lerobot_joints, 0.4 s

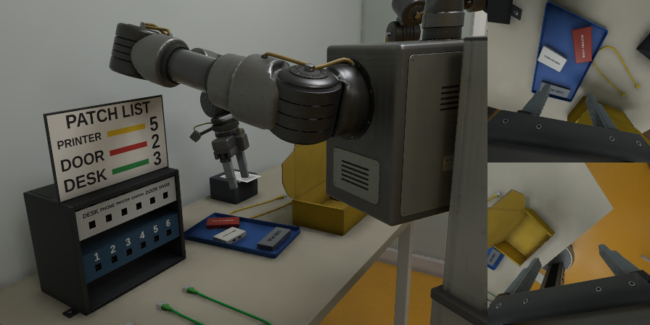R joints 133 42 -118 117 -78 28 161, 458 -305 291, 0 0 -100, 0 -100 0, 110. L joints 107 33 -110 108 -67 17 -151, 494 193 156, -8 -17 -98, 69 -72 7, 69. Torso joints 716. Base. Camera -513 625 501, 88 -39 -27, -42 -91 -4
{"right_j1.pos": 132.7, "right_j2.pos": 41.7, "right_j3.pos": -117.8, "right_j4.pos": 117.2, "right_j5.pos": -78.0, "right_j6.pos": 28.4, "right_j7.pos": 160.9, "right_grip.pos": 100, "left_j1.pos": 106.8, "left_j2.pos": 32.5, "left_j3.pos": -110.1, "left_j4.pos": 107.5, "left_j5.pos": -67.0, "left_j6.pos": 17.5, "left_j7.pos": -150.9, "left_grip.pos": 62, "t1.pos": 716.2, "forward.pos": 0.0, "left.pos": 0.0, "turn_left.pos": 0.0}

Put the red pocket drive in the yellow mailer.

{"right_j1.pos": 132.5, "right_j2.pos": 41.3, "right_j3.pos": -117.8, "right_j4.pos": 116.9, "right_j5.pos": -78.0, "right_j6.pos": 28.5, "right_j7.pos": 160.9, "right_grip.pos": 100, "left_j1.pos": 101.0, "left_j2.pos": 32.7, "left_j3.pos": -111.9, "left_j4.pos": 94.9, "left_j5.pos": -64.9, "left_j6.pos": 19.0, "left_j7.pos": -150.8, "left_grip.pos": 62, "t1.pos": 716.1, "forward.pos": -0.1, "left.pos": 0.0, "turn_left.pos": 0.0}
